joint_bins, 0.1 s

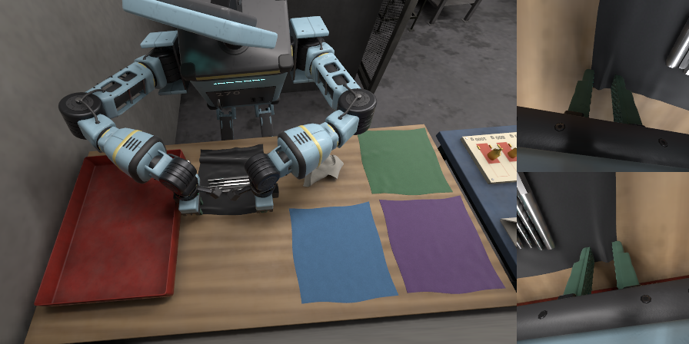R joints 137 34 -109 96 -79 79 -30, 543 -166 864, 0 0 -100, 100 0 0, 24. L joints 129 16 -97 83 -84 85 -23, 556 42 864, 1 -1 -100, -100 -1 -1, 23. Torso joints 326. Base. Camera 862 28 1597, -51 1 -86, 8 100 -4

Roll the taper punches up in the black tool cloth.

128 128 128 128 128 128 128 49 128 128 128 128 128 128 128 46 128 128 128 128
